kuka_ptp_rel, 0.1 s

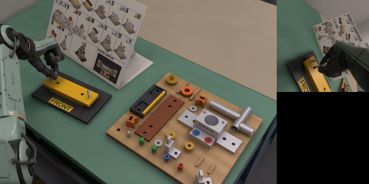R joints -35 21 86 -29 -77 16, 643 275 94, 9 -30 -95, 98 21 3, 0, tips 19 45 149, 22 69 150, 8 54 76, -14 51 68. Torso joints 778. Base. Camera 15 -265 819, 64 25 -73, 36 -93 -1

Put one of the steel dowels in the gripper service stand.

PTP_REL {A1 -0.02, A2 0.06, A3 -0.17, A4 -0.03, A5 0.08, A6 0.06}
